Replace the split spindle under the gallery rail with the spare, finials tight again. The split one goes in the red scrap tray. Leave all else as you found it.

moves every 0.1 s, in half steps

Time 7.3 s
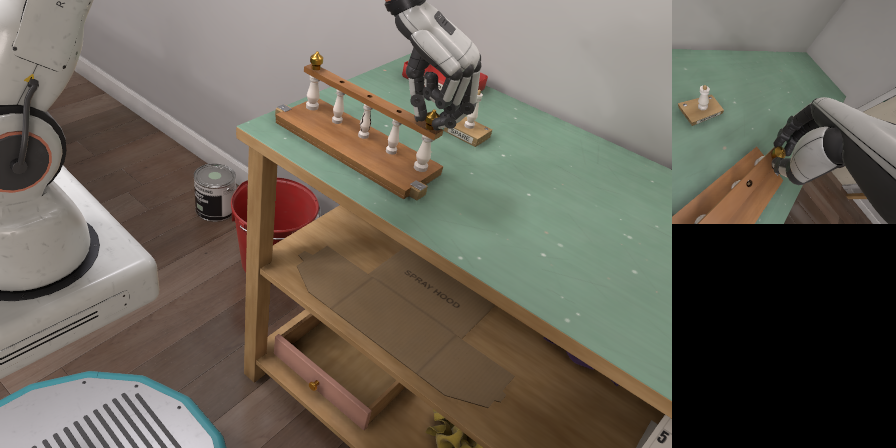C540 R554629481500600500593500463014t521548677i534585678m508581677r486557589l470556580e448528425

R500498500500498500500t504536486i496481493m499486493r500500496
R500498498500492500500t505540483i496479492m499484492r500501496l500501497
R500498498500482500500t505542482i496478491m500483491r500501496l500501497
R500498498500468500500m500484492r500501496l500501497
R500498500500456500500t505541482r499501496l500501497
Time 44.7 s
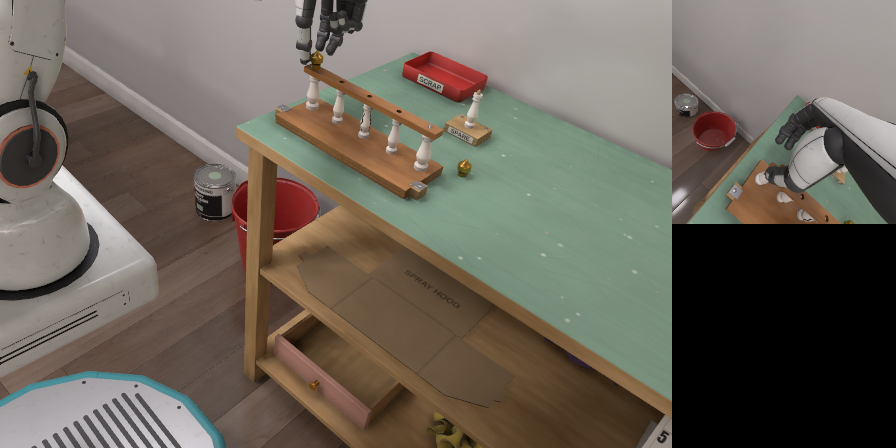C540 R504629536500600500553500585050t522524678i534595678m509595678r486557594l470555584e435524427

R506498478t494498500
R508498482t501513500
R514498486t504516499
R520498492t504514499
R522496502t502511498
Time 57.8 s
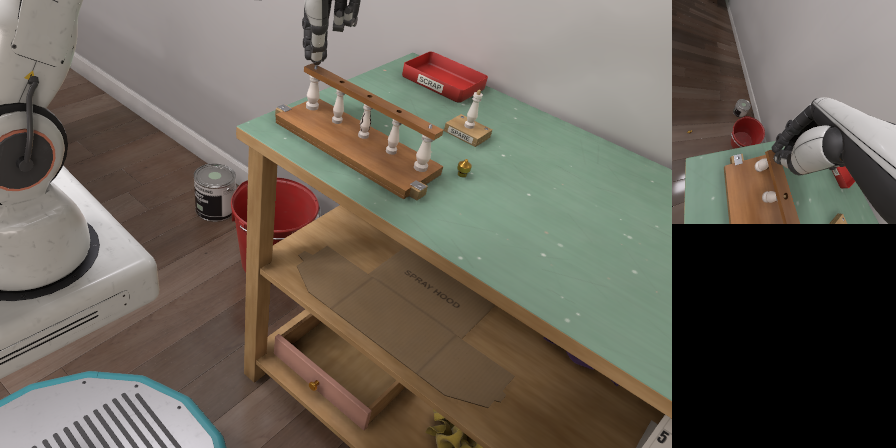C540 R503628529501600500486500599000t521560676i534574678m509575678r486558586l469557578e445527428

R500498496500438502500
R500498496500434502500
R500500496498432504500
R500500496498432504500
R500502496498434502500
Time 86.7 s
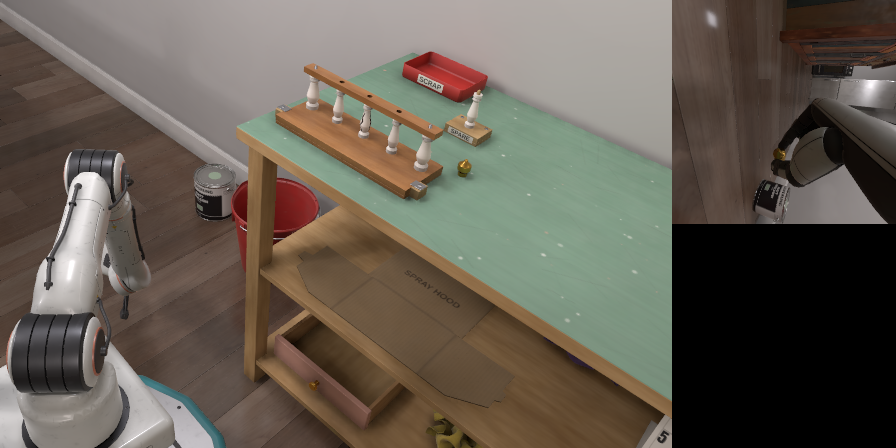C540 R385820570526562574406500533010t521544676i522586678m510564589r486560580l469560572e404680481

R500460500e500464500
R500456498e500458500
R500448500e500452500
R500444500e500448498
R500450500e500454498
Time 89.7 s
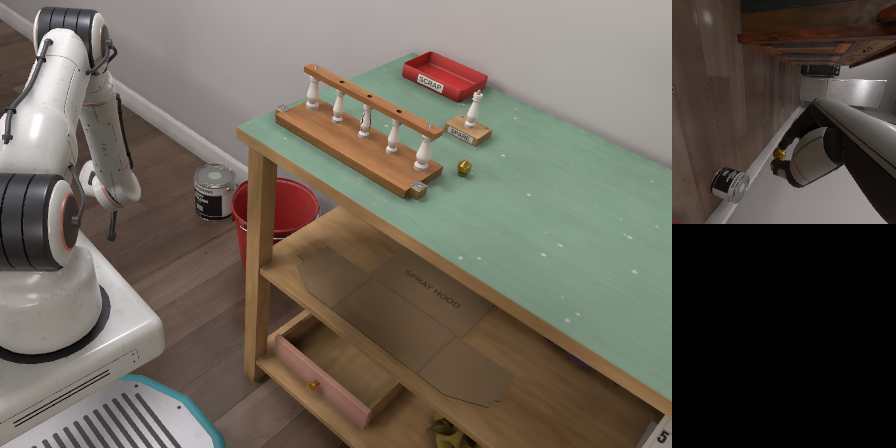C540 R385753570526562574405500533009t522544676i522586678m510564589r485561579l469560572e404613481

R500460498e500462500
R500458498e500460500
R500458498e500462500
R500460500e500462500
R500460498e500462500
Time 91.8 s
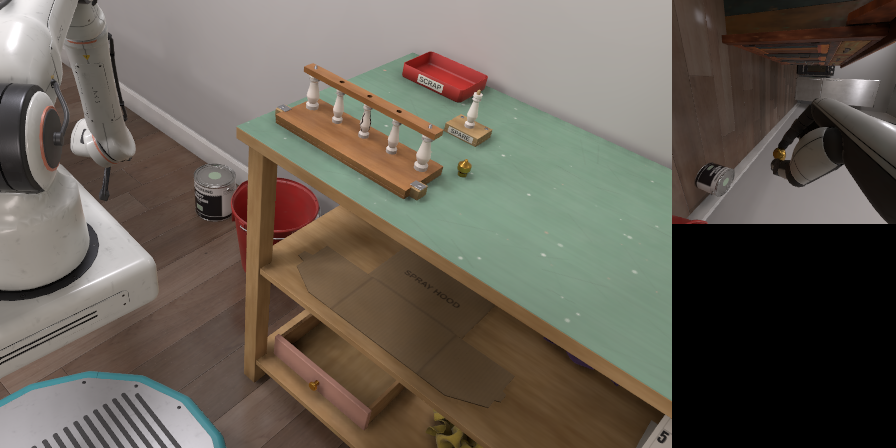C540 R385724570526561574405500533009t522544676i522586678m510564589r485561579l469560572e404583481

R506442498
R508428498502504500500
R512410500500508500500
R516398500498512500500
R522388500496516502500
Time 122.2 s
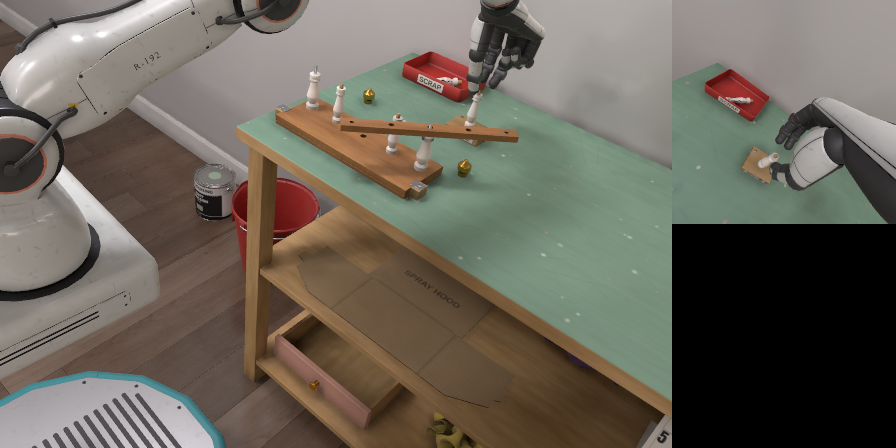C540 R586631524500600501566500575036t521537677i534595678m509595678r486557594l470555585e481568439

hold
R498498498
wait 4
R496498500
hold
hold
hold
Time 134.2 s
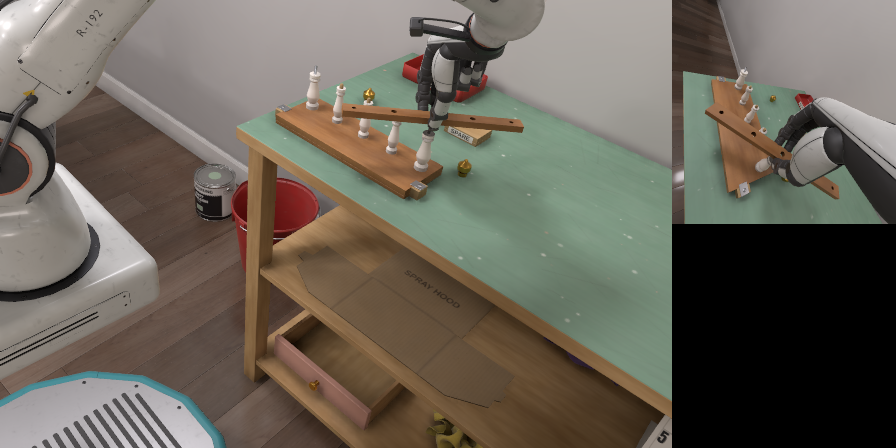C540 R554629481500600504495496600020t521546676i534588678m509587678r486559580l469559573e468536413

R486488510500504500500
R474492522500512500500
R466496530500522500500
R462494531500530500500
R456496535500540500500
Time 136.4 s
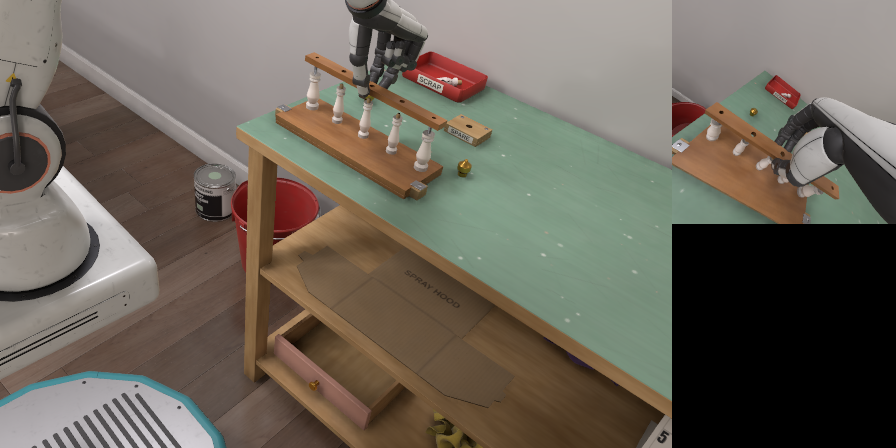C540 R529629504503600504565495576020t521546676i534588678m509587678r486560579l469560572e438521415

R496496504502500498500
R496498502
R498502500
R500504498
R500508498
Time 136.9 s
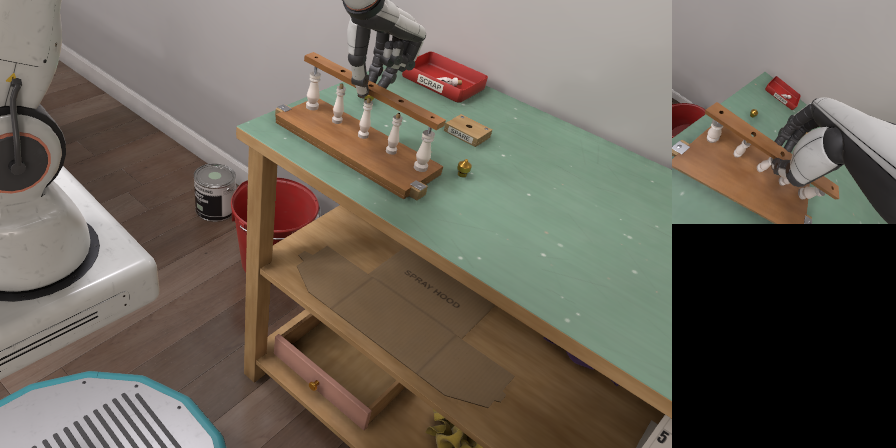C540 R529630505503600505565494576020t521546676i534588678m509587678r486560579l469560572e438521415

R498508498
R498510498
R498510498
R498512498t501523492i498488496r499501500
R498510498
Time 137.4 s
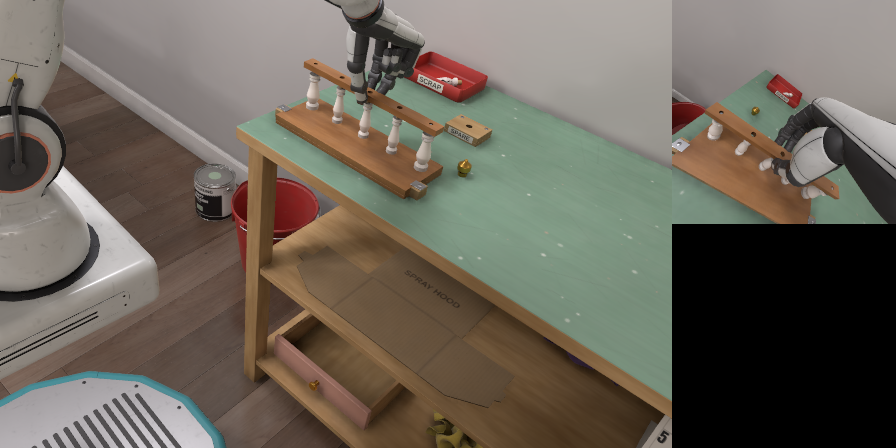C540 R529633505503600505565494576020t521546676i534588678m509587678r486560579l469560572e439521416

R498510498
R498506498
R498502498
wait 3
R500498498t501512497i499494498m500494498
R500496498t500501500i500499500m500499500
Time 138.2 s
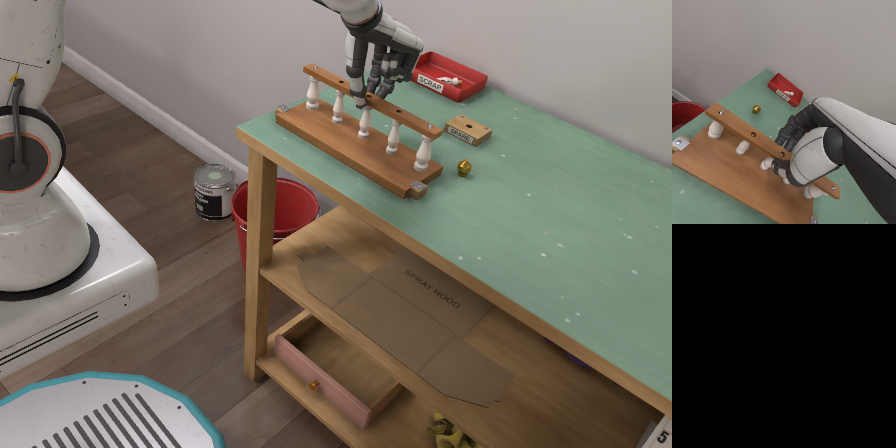C540 R528635505503600505565494576021t521546676i533588678m509587678r485561579l469560572e439522417

Rt500499500i500501500m500501500
Rt500499500i500502500m500502500
Rt500499500i500502500m500502500
R498494498t500498500i500503500m500503500
R498480498t500491500i500508500m500509500r500500504l501498505
R500464500t500492500r500498505
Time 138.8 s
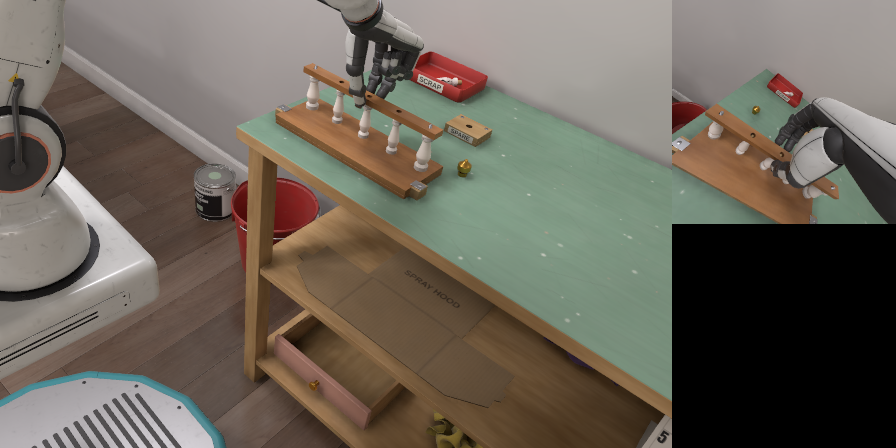C540 R528634505503600505565494576028t521542676i534591678m509591678r485561580l469559572e439521416

R502450514500496498500r500497510l501497508
R504450534500490496500l500499505
R507474560494474498500r500500505l500500504
R511506580490460504500r500500503l501500502
R515528586488452506500r500500503l501500502
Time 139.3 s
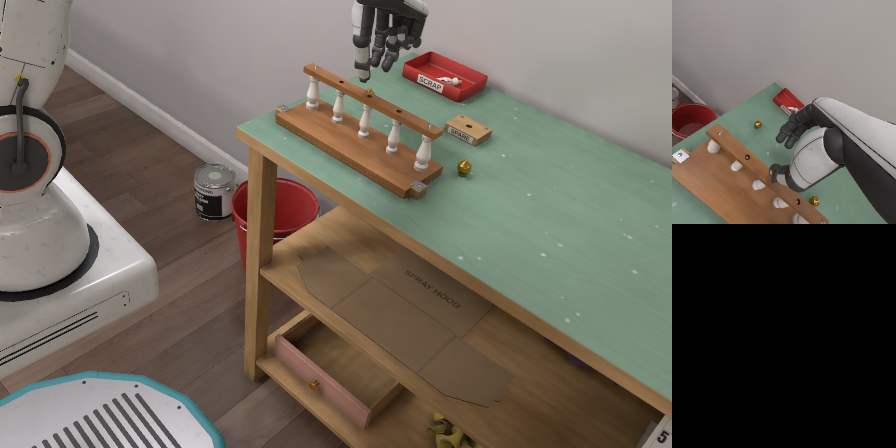C540 R530626517503600501550497587042t521535676i534598678m509598678r485558591l469557581e444525422

R513536586492448506500l501500502
R511538584498448504500r500499502l501500502
R511540582502446502500
R509542572506450502500l501499501
R509544560508458502500
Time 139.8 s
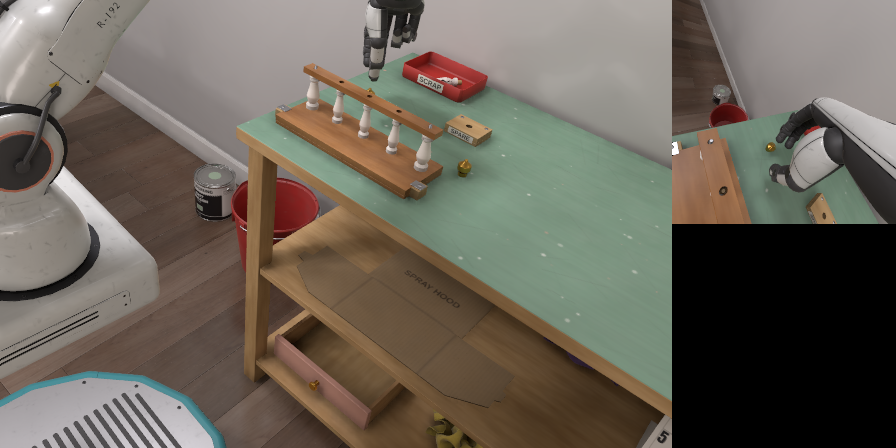C540 R533637540501600496503504600042t521535676i534598678m509598678r486557594l470556584e463546441

R507544544508468502500
R506544532508478502500
R504536518
R502524506502498502500
R500512502
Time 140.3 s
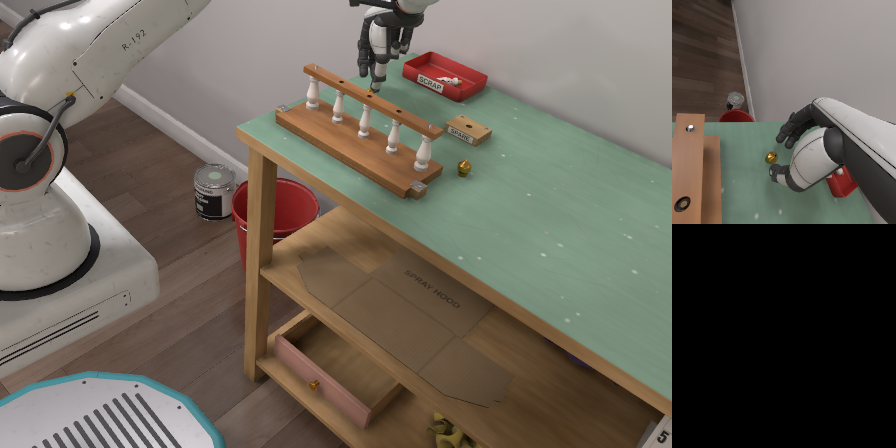C540 R534647548500600500485500599042t521535676i534598678m509598678r486557594l470555584e470561448

hold
R500498498
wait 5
R500498498
hold
hold
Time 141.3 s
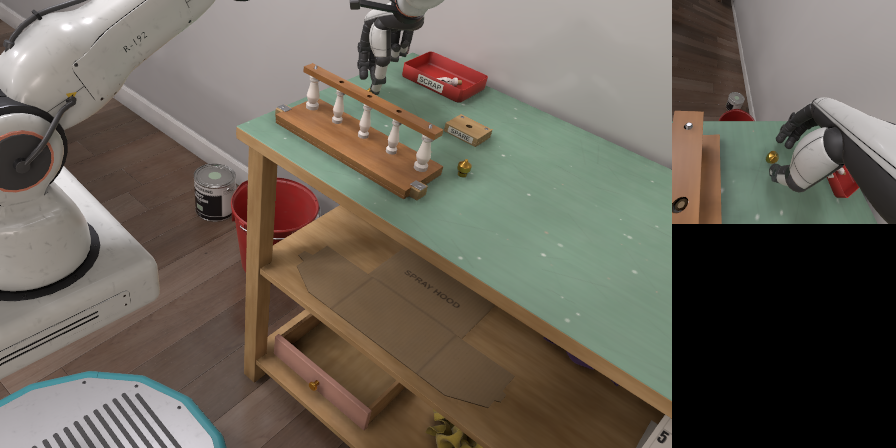C540 R535648548500600500485500599042t521535676i534598678m509598678r486557594l470555584e470562448

R498510498t500503500i500497500m500497500
R498522500t500505500i500495500m500495500
R496526500i500495500m500495500
R496522500t500504500i500495500m500495500
R496516500t500504500i500495500m500495500
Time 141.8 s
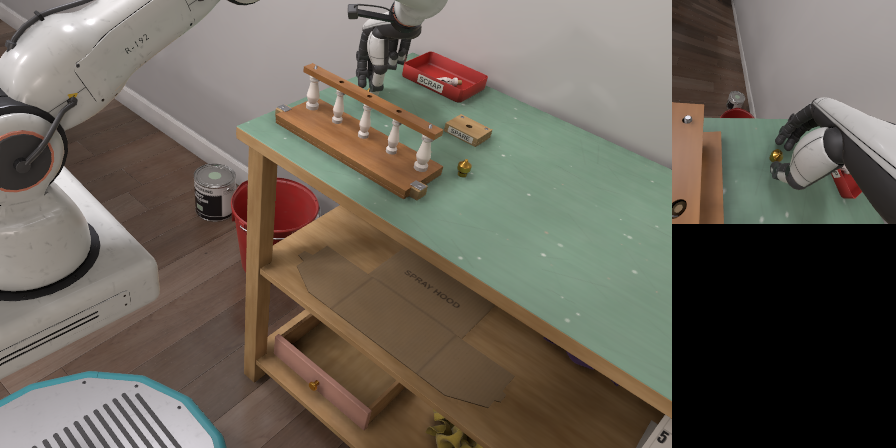C540 R534653548499600500485500599032t521540676i534592678m509593678r486557594l470555584e471564448

R498514498i500495500m500495500
R500510498t500504500i500495500m500495500
R500506498t500504500i500495500m500495500
Rt500504500i500495500m500495500
Rt500499500i500495500m500495500
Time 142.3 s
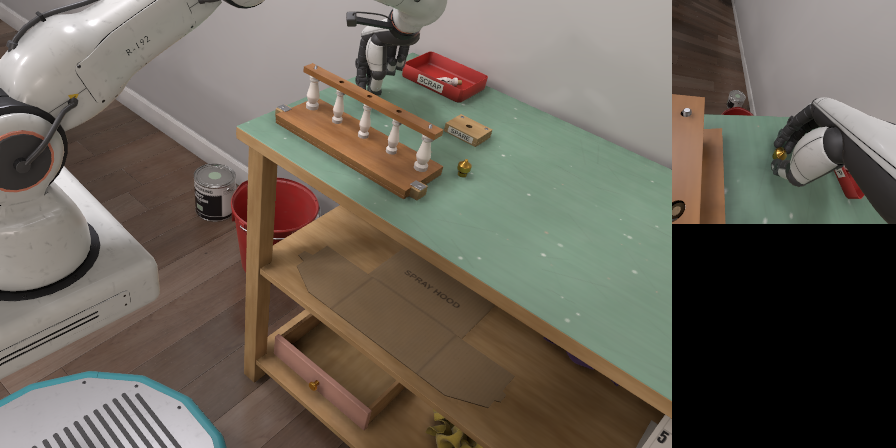C540 R534656549500600500485500599020t521544677i534585678m509586678r486557594l470555584e471565449

Rt500503499i500498499m500499499
Rt501509498i499497499m500497498r500501497l500500498
Rt502516496i499496498m500496497r500500496l501500496
Rt502515496i499494498m500494497r500500496
Rt501515496i499492497m500493497r500500496l501501496
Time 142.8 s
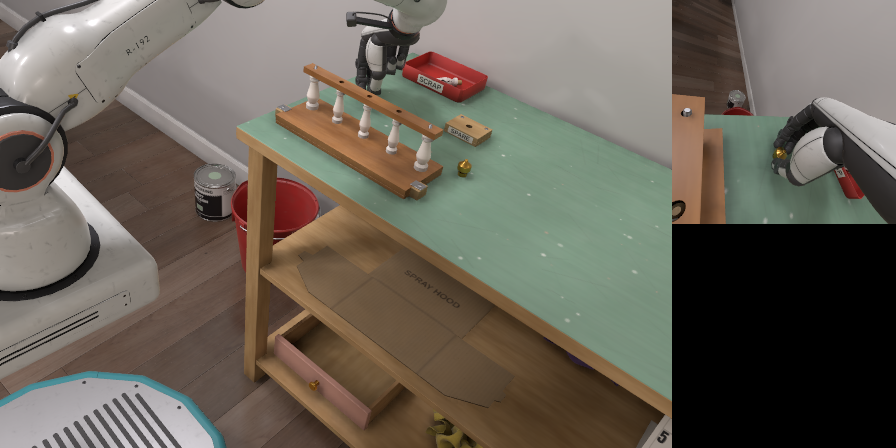C540 R534656549500600500485500599016t521546676i534584678m509584678r486557590l470556581e471565449

Rr500500496l501501496
R498496498r500501496
R498480498t502514496i498493498r500501496l500501497
R496464496500498500500r500501496l500501497
R486448490502488498500
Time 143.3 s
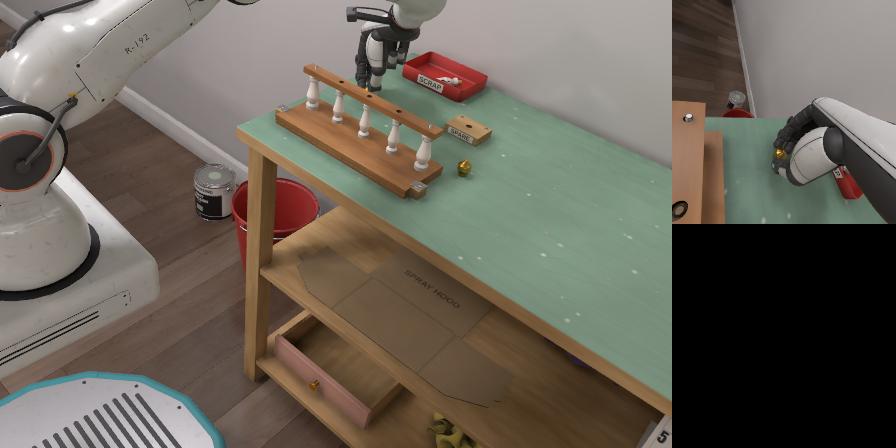C540 R534652548499600500485500599016t521546676i534584678m509584677r486557584l470557576e470563448

R472444480500476500500r500501497l500501497
R460446471500462500500
R452450467500450502500r500502498l500501498
R446450463498442502500
R445450461498438502500r499502498l500501499
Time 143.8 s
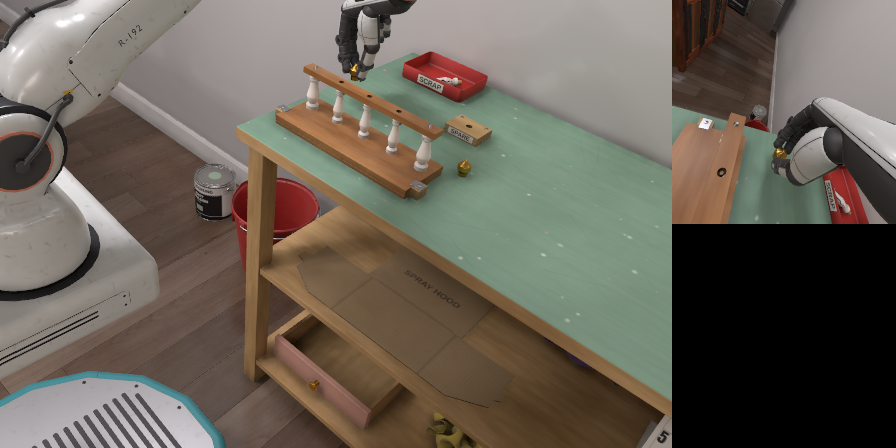C540 R523639541501600501449500586016t521546676i534584678m509584677r486559581l469559572e469558446

R443450459498436502500
R445452461498438504500
R448454465496444504500
R454460469496452504500
R456468471496464504500
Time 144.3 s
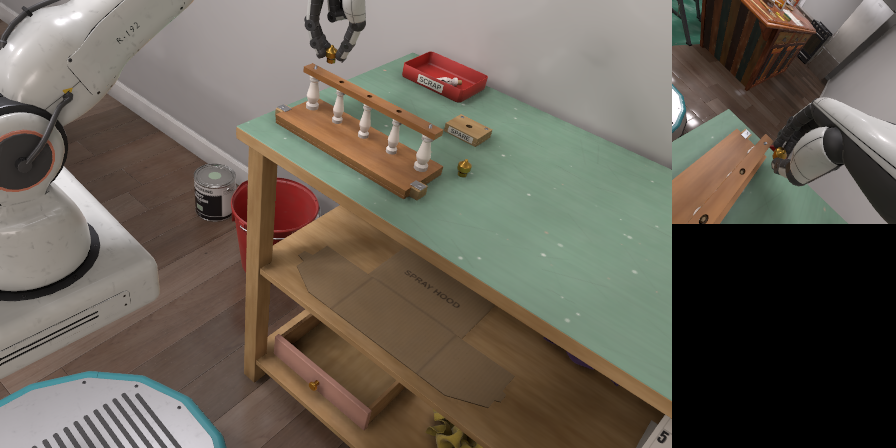C540 R509627532501600502412500547016t521546676i534584678m509584677r486560579l469560572e466557448

R462478473496476504500
R472492480
R486508488498496502500
R494510494498498502500
hold
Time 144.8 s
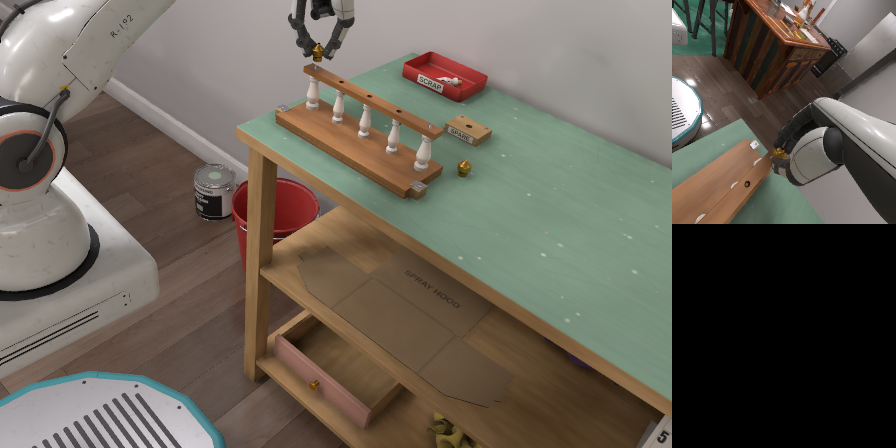C540 R504625528500600501407500537016t521546676i534584678m509584677r486560579l469560572e464554447

R498500498
hold
hold
hold
R498502498498500500500
R498508498496500500500
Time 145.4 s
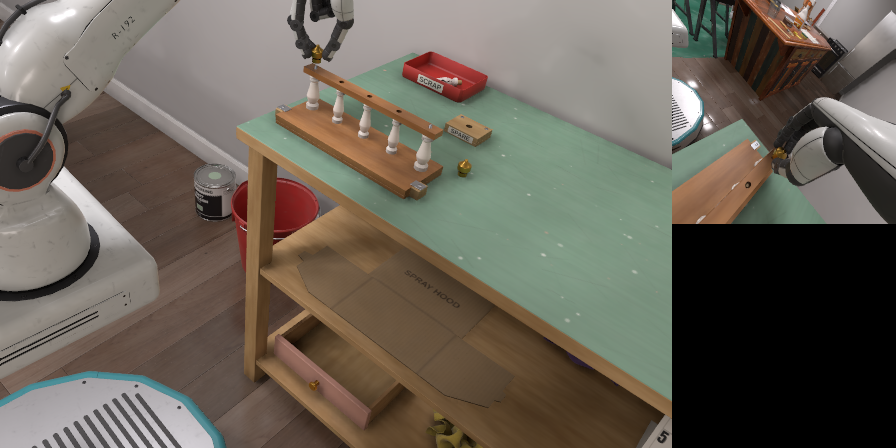C540 R503626528500600499407500537016t521546676i534584678m509584677r486560579l469560572e464554448

R498510498
R500508496
R500506496
R500504498500504500500
R498500498500520500500
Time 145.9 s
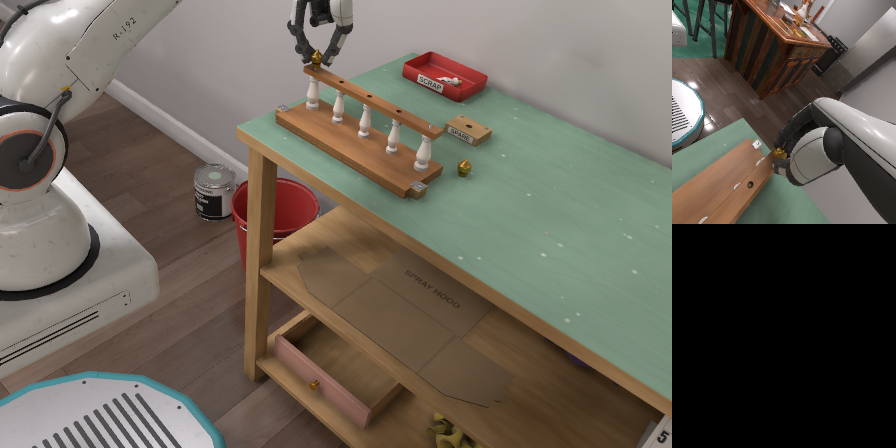C540 R503629528500600498408500540016t521546676i534584678m509584677r486560579l469560572e464555448

R498500496500538500500
R498500496500552500500
R498500496502560498500
R498500496502564498500
R498500496502566498500t504515496m499494498r500501500
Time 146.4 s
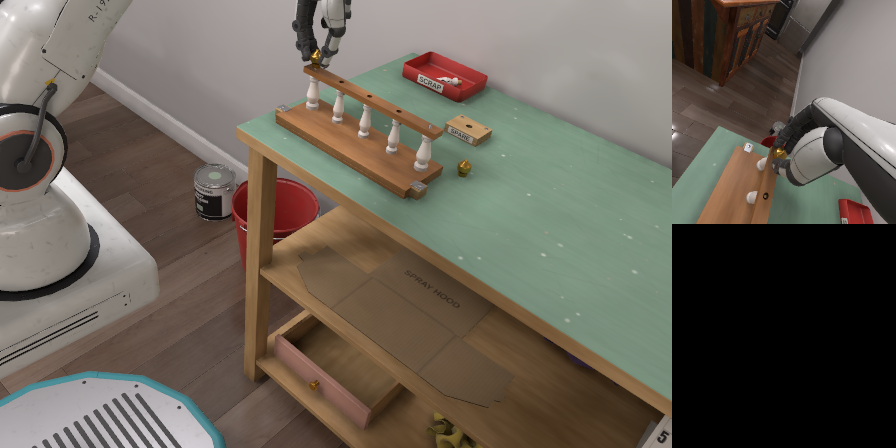C540 R503629528499600498436501576016t520546676i534583678m509584677r486560579l469560572e457540438

R498500496502562498500
R498500494502552498500
R498494496502530498500
R498488496500510498500
R498488498500502500500
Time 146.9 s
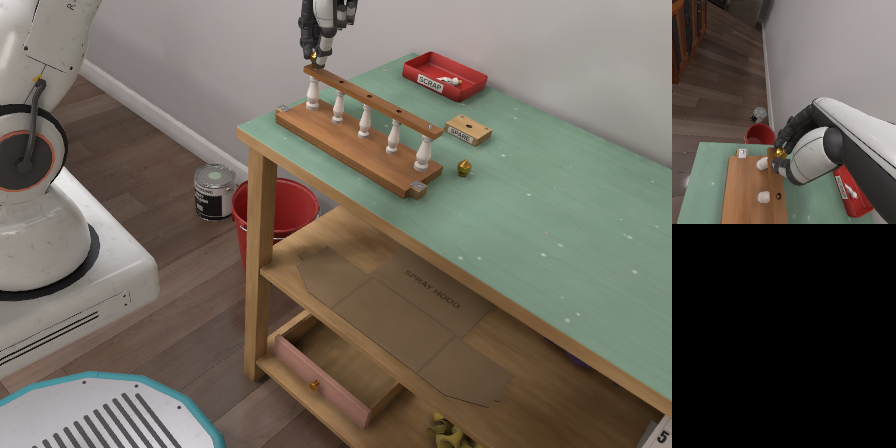C540 R503628528498600498468501595016t521547676i534584678m508585678r486561580l469560572e450531431

R498490498
hold
hold
R496500498502500498500t501507498i499496498m500496498
R496506500502500496500t499500500i500501500m500500501
R494506504t500499500m500501500
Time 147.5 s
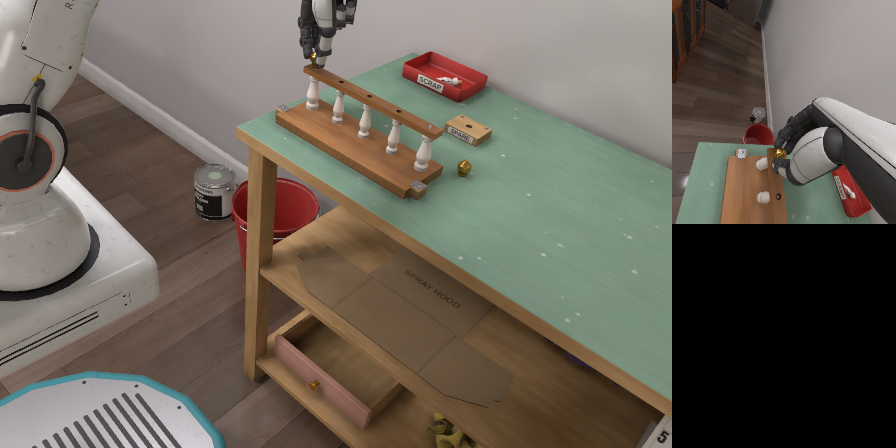C540 R503628528499600500468500595016t522547676i534584678m508584678r486561580l469560572e449531430

R494506508t500499500i500502500m500502500
R496504510t500500499i500503500m500503499
R494502512t500500499i500504500m500504500
R484502514t500496499i500509500m500509500r500499502l501498505
R476502518t500498499i500508500r500497509
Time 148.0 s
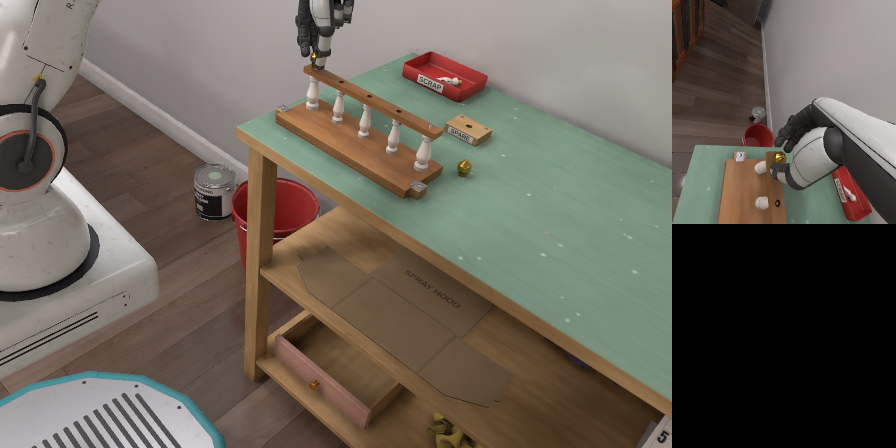C540 R502629531500600500468500595034t520535677i534590678m508590678r486561580l469559573e449531431

R474502518m501505500r500499507l501497508
R478502518r500499504l500499505
R488500522t502511499r500500503l500500504
R496500524t500514498l500500502
R508500522t496517498r500500503l501500502
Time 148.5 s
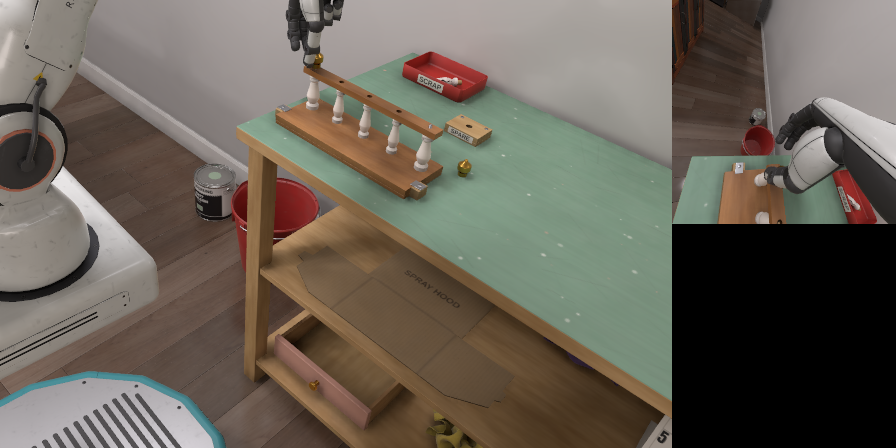C540 R497629536499600499469501595045t528528677i534595678m509595678r486558589l469557581e448532434

R518500518t492516497r500500503l501500502
R526498508t489511498r500500503l501500502
R528498498t487503499
R524502486t489495501r500499502l500499501
R520504480t492490502
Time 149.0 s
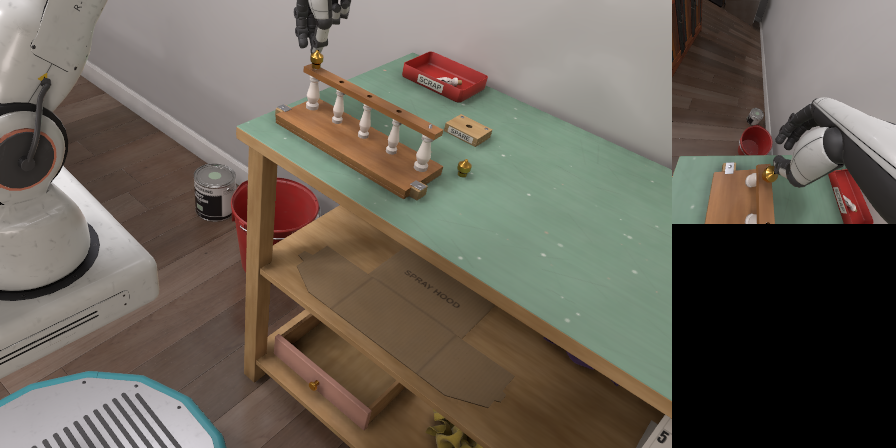C540 R502629538500600500469500595022t519551673i534595678m509595678r486558593l470556584e450534436

R512504474t496486503
R500504472t500483504
R490504474t504483504
R482502478t508486503
R476502486t512492502
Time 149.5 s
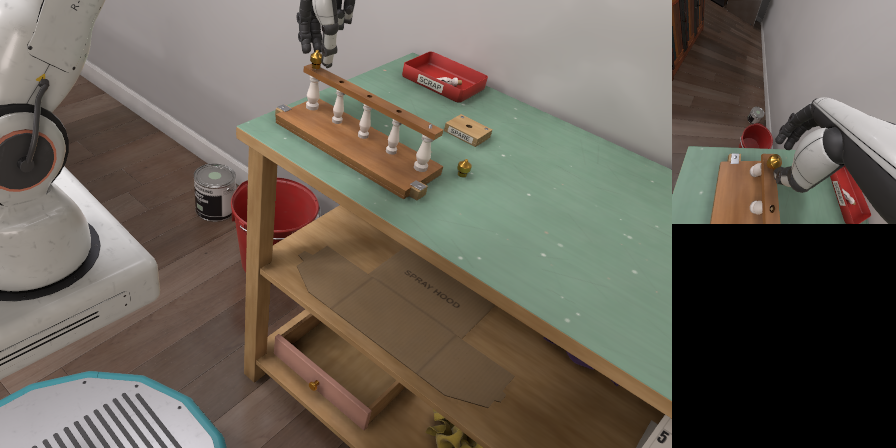C540 R503629533500600500468500595043t513531677i534595678m509595678r486557593l469556584e449532433

R474500496t511499500
R478500506t508504500
R484502514500500500500t505507499
R492500518t502508499
R500500520t499510499
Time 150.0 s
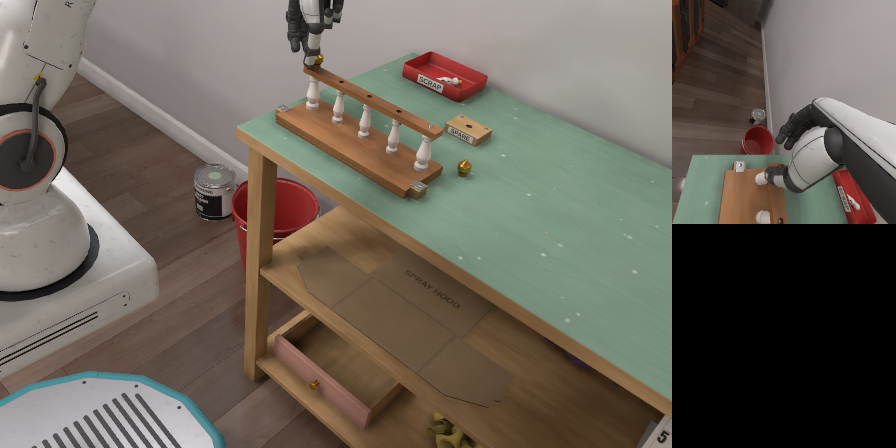C540 R498629534500600500468500595047t527527678i534595678m509595678r486557593l469556584e447531433

R508500518t496512498
R516498514t492512498
R524498508t489509498
R530498500t486504499
R530500488t485498501
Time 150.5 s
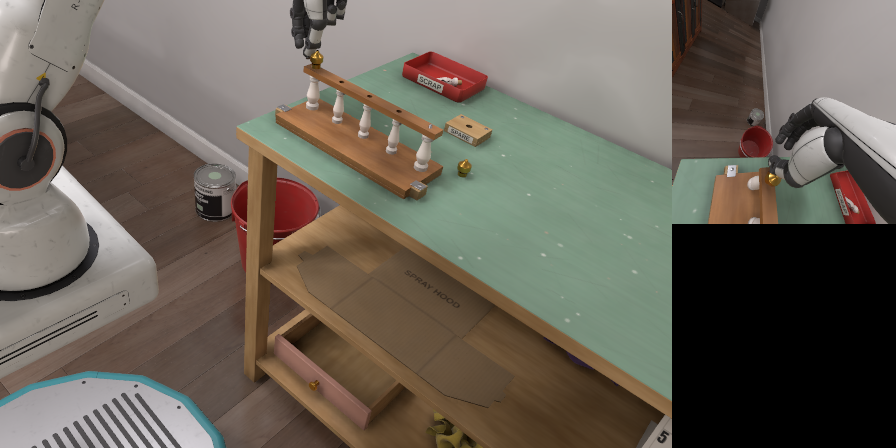C540 R500629539499600500469500595025t527549674i534595678m509595678r486557593l469556584e450534436

R524502478t487491502
R512504472t491486503
R502504470t497482503
R492504472t502482504
R484502478t507486503
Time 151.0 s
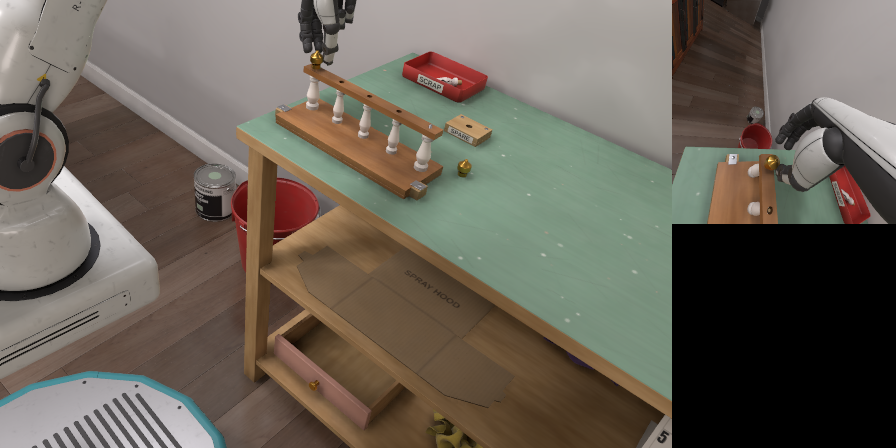C540 R503629534500600500468500595038t510536676i534595678m509595678r486557593l469556584e450533433

R476500488t510493502
R476500498t510499501
R480500506t508504500
R484500512t506507499
R490500518t503510498
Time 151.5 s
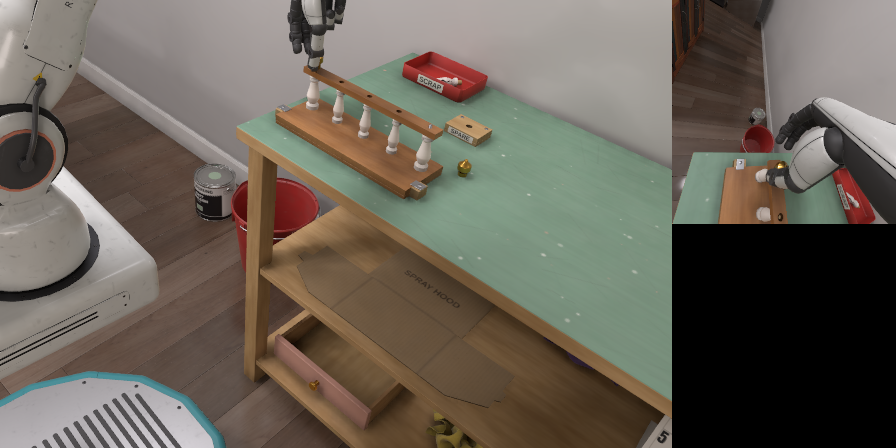C540 R498629534500600500469500595049t524525678i534595678m509595678r486557593l469556584e447531432

R498500522t501513498
R508498520t497514498
R516498514t493514498
R524498508t489511498
R528498500t486506499
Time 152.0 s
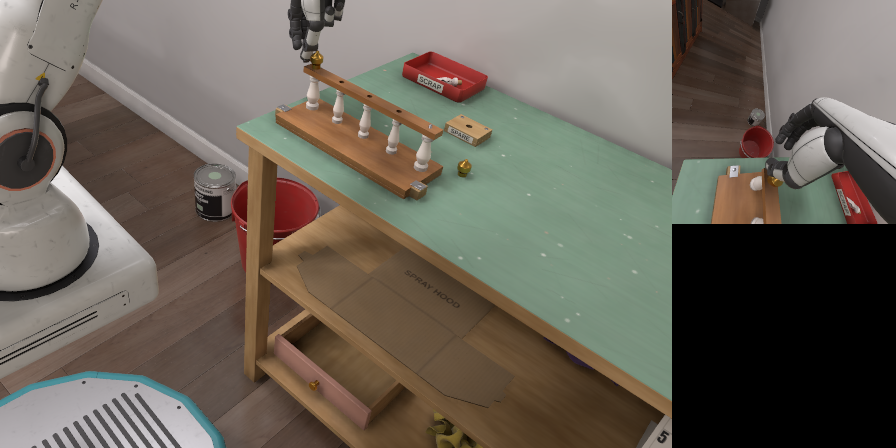C540 R499629538499600500469500595030t531544675i534595678m509595678r486557593l469556584e449534436

R522498494t485499500
R512502492t488492501
Rt492488502
Rt495486503
Rt499485503
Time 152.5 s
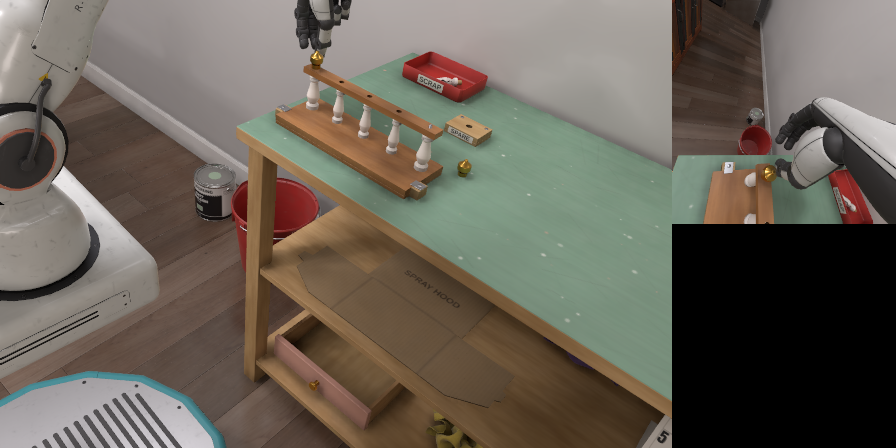C540 R502629539500600500469500595027t515546674i534595678m509595678r486557593l469556584e450534436

Rt502484503
Rt504484503
Rt506484503
Rt509485503
Rt511485503
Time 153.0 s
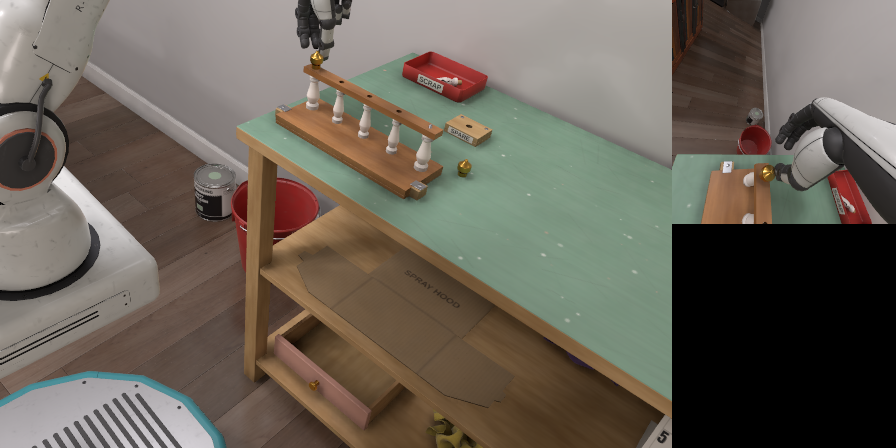C540 R502629539500600500468500595034t513539676i534595678m509595678r486557593l469556584e451535436

Rt512485503
R500506484t514485502
R506506478t515485502
R506506472t516485502
R498506468t516487502
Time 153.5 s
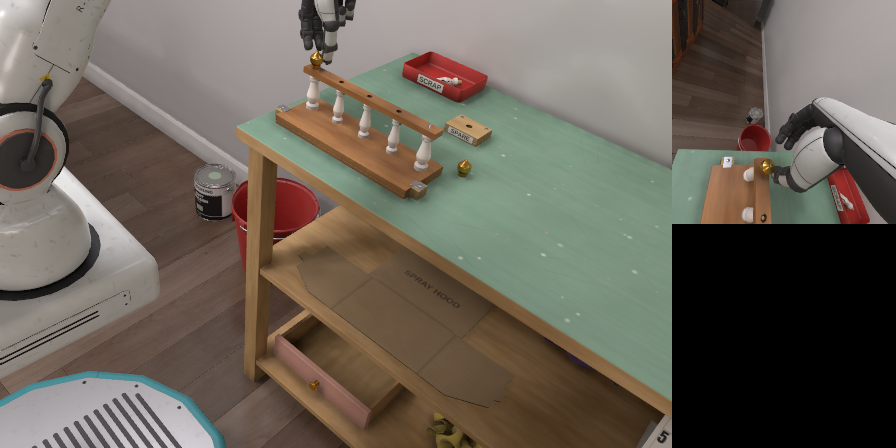C540 R504629537501600500467500595045t517529677i534595678m509595678r486557593l469556584e451534435

R488504472t515496501
R484500480t508504500
R482500488t498509499
R480500494t491512499
R482498502t490511499
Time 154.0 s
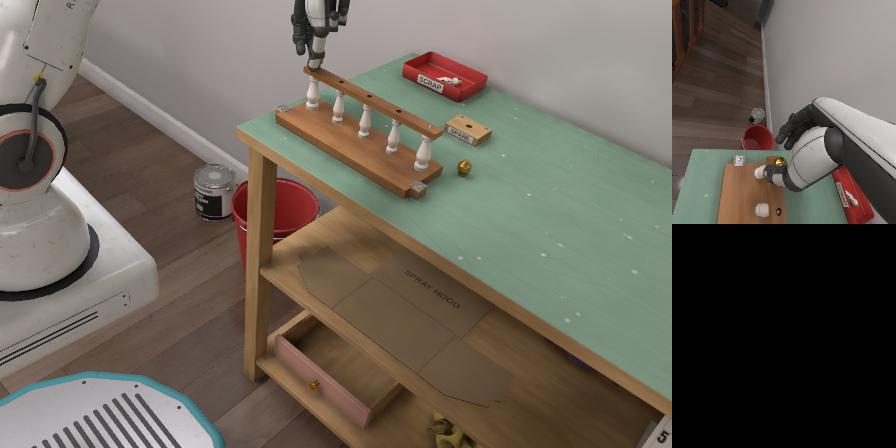C540 R500630532500600500468500595044t528530678i534595678m509595678r486557593l469556584e448531432

R484498510t493509499
R488498518t495510498
R496498522t495513498
R506498524t494515497
R516498520t491515497
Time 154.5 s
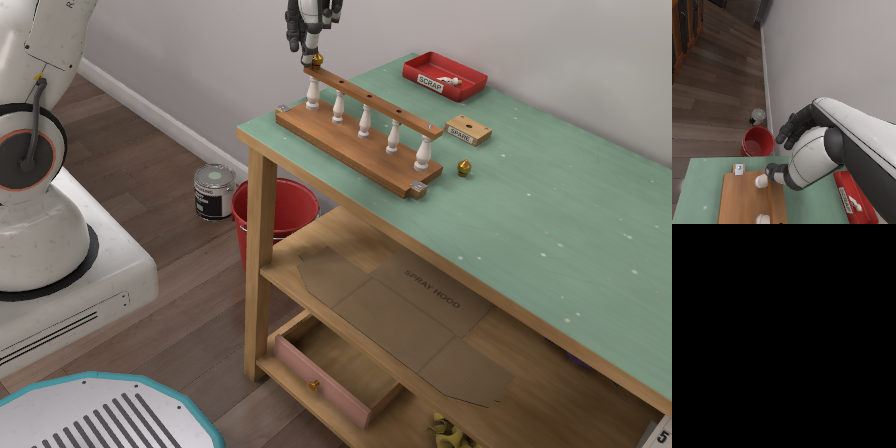C540 R497630536499600499469500595038t528536677i534595678m509595678r486557593l469556584e448532434

R524498512t488510497
R528498502t488502499
R526500490t491495501
R522502482t495491502
R514502476t498488503
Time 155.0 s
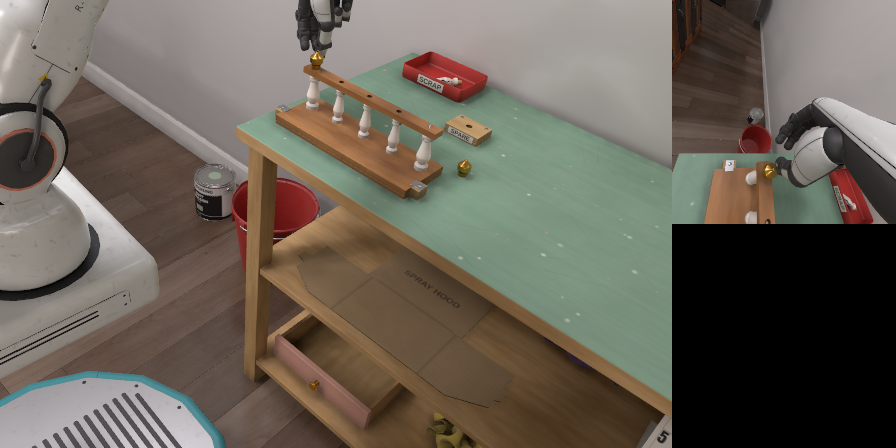C540 R503629538500600500469500595023t515551673i534595678m509595678r486557593l469556584e451534436

R504502474t501486503
R492500474t505485503
R484500476t508487503
R478500484t512492502
R476500494t513499501
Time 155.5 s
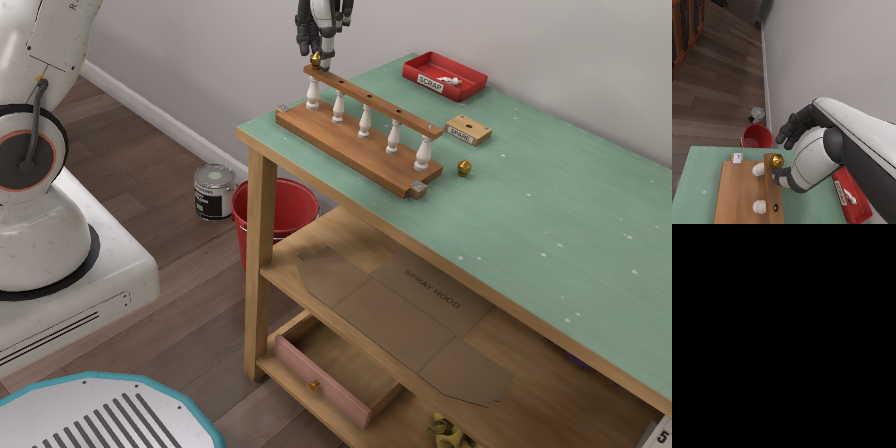C540 R502630532500600500468500595045t516529677i534595678m509595678r486557593l469556584e449532432

R476500504t510504500
R476500510t506508500
R484498518t502509499
R494498522t499509499
R506498522t497508499
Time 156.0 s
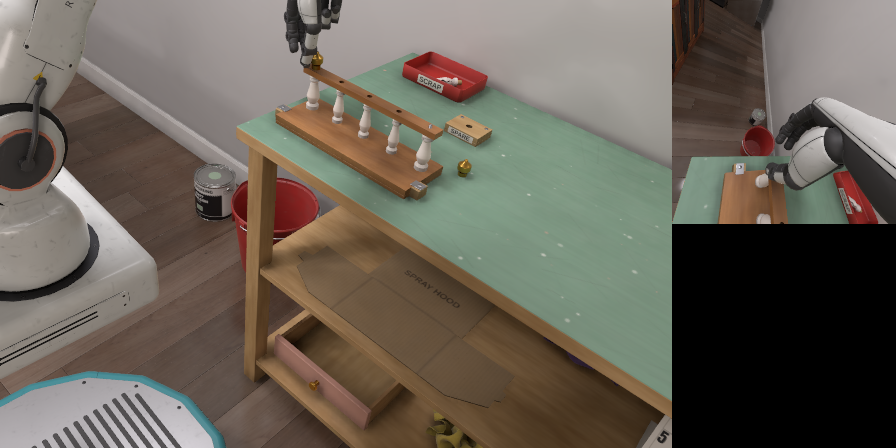C540 R497630536500600500468500595039t528535677i534595678m509595678r486557593l469556584e447532434

R516498518t495506499
R524498510t492504499
R530500500t490500499
R530500488t489495500
R526502478t490490502
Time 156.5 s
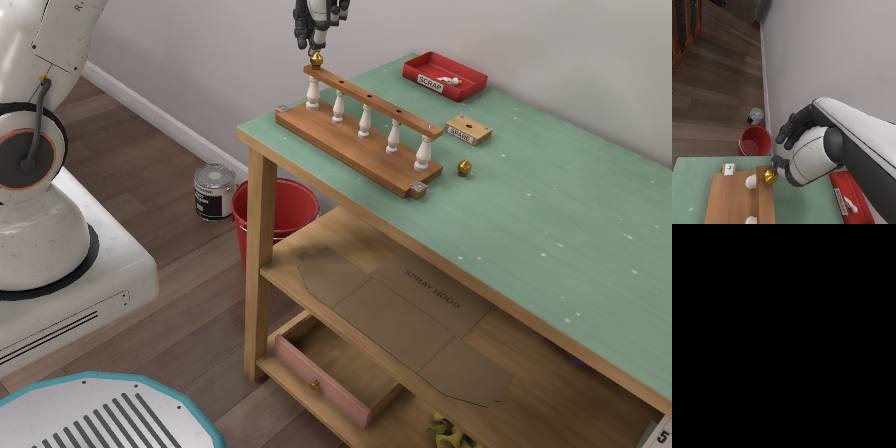C540 R502629539500600500469500595024t523550674i534595678m509595678r486557593l469556584e451535436

R518502470t493486503
R508504466t496482504
R494504466t501481504
R482502474t505488502
R476498484t507495501
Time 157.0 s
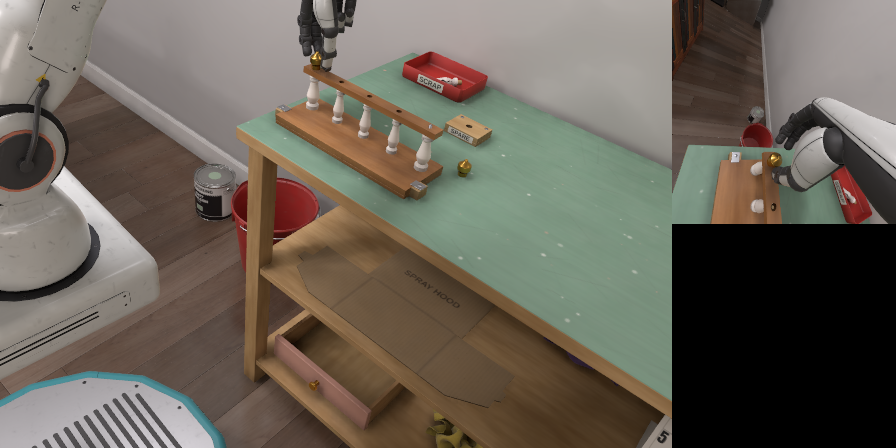C540 R503630532500600500468500595043t515531678i534595678m509595678r486557593l469556584e450532433

R474498494t507500500
R472498496t505503500
R470500490t504506499
R482498480t502507499
R508498472t500506499
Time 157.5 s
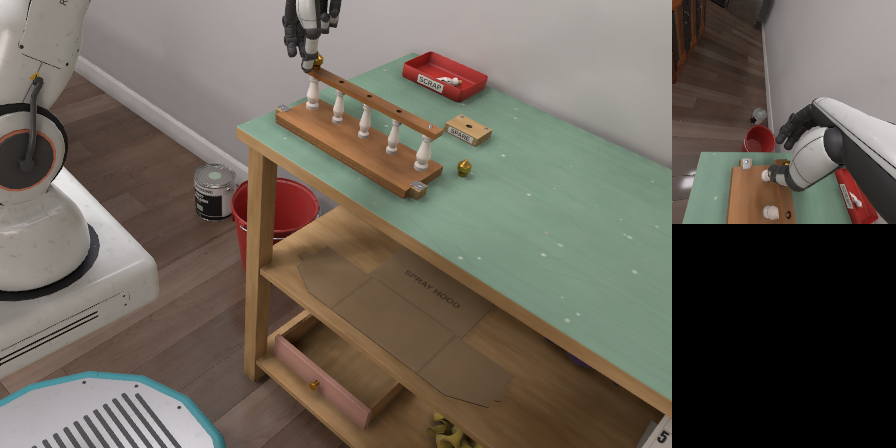C540 R496630530500600500468500595040t523534677i534595678m509595678r486557593l469556584e446529430

R528496480t499504500
R536498496t498502500
R528498504t499501500
R512498502
hold
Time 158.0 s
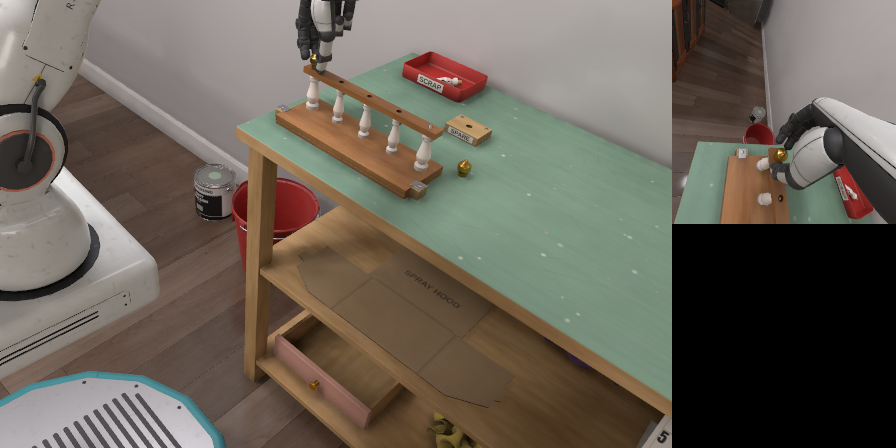C540 R503630529500600500468500595036t521537677i534595678m509595678r486557593l469556584e449531431

hold
Rt500501500m500499500
Rt500506500i500495500m500495500
R500498496
Rt500505500i500495500m500495500
Rt500505500i500495500m500495500
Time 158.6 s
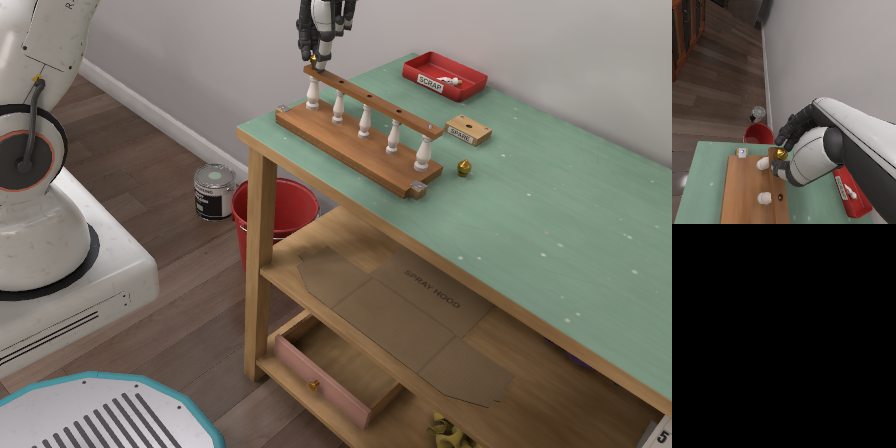C540 R503630528500600500468500595026t522543677i534590678m509590678r486557593l469556584e449531430

Rt500505500i500495500m500495500
R498498498t499500500i500495500m500495500
Ri500495500m500498500
R498498498t500499499i500495500m500500499
Ri500495500
